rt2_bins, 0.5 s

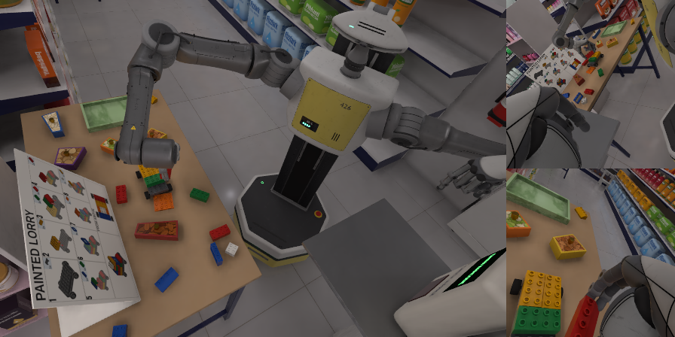R 517 -374 117, 0 0 -100, -84 -54 0, 57, tips 12 13 134, 25 87 136, 7 87 135, -11 47 60. L 270 398 378, 0 1 -100, -42 91 1, 55, tips 11 -2 134, 16 -100 136, 7 -47 80, -11 -44 71. Base. Camera 923 55 867, -60 -20 -77, -49 86 16

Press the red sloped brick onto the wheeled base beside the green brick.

0 141 122 121 128 128 25 150 127 128 128 128 128 128 128 128 128 128 128 128 128 128 128 128 128 128 120 128 128 128 128 128 128 128 128 128 128 128 128 128 128 128
